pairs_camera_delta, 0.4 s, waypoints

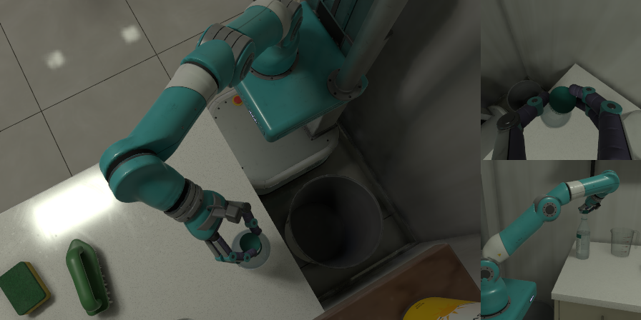R 15 131 683, 70 52 49, -34 85 -40, 25, tips 0 -20 122, 10 16 122, -10 22 123. Camera 955, 0 -26 -97

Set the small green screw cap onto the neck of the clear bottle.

position x=+4 y=+8 z=+16 rotation rx=+0.0 ry=-0.5 rz=+0.2 grip=-15 thumb thumb_x=+0 thumb_y=+5 thumb_z=-1 index index_x=+0 index_y=+0 index_z=+0 middle middle_x=+0 middle_y=-6 middle_z=-2
